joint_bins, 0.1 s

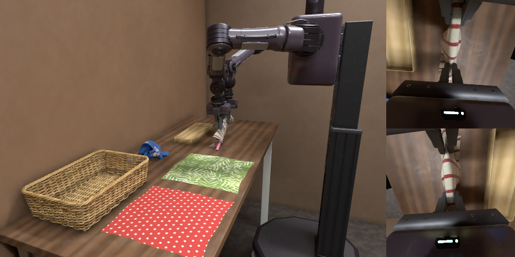R joints 89 25 -112 98 -61 -2 72, 443 -48 96, 0 14 -99, 100 0 0, 18. L joints 94 24 -119 99 -55 2 74, 444 55 95, 0 -14 -99, -100 0 0, 7. Torso joints 778. Base. Camera 28 1334 489, 38 -88 -29, -92 -39 -3

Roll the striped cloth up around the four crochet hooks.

126 127 127 126 130 127 127 38 126 128 127 126 129 127 127 20 128 128 128 128
